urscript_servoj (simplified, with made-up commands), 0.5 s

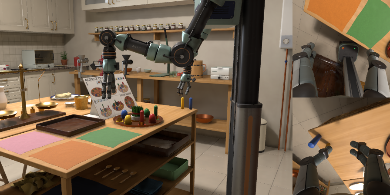R joints -62 72 84 71 -20 -51, 155 -628 897, 11 -10 -99, 65 76 0, 45, tips 0 -32 146, 12 30 146, -12 30 147. L joints 19 -10 89 -10 -108 90, 511 175 1028, 0 0 -100, 0 -100 0, 126, tips 0 75 145, 12 -74 147, -12 -74 147. Torso joints 936. Base. Camera 246 1375 1226, 9 -98 -18, -100 -9 0
right: servoj([-1.0805, 1.2601, 1.4645, 1.2436, -0.3404, -0.8881])
right: rq_move(164)
right: set_thumb([0.000, -0.032, 0.146])
right: set_index([0.012, 0.030, 0.146])
right: set_middle([-0.012, 0.030, 0.147])
left: servoj([0.3285, -0.1712, 1.5483, -0.1691, -1.8777, 1.5754])
left: rq_move(0)
left: set_thumb([0.000, 0.075, 0.145])
left: set_index([0.012, -0.074, 0.147])
left: set_middle([-0.012, -0.074, 0.147])
set_torso([0.936])
set_base([0.000, 0.000, 0.0000])

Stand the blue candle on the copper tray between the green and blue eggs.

right: servoj([-1.0657, 1.1953, 1.2037, 1.9141, -0.3431, -1.6506])
right: rq_move(163)
right: set_thumb([0.000, -0.031, 0.146])
set_base([0.000, 0.000, -0.0001])
